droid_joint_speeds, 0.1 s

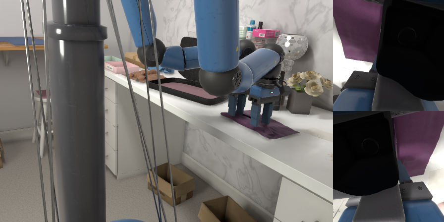R joints -20 9 92 0 -101 -71, 470 -75 785, 1 0 -100, 100 1 1, 45. L joints -24 11 89 0 -100 -65, 468 40 783, 0 0 -100, -100 -1 0, 30. Torso joints 672. Base. Camera -302 -709 1126, 50 80 -32, 86 -51 6

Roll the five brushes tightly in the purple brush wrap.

[0.01, 0.03, -0.04, 0.00, 0.00, -0.01, 0.47, 0.01, 0.02, -0.02, 0.00, 0.00, -0.01, 0.49, 0.000, 0.000, 0.000, 0.00]
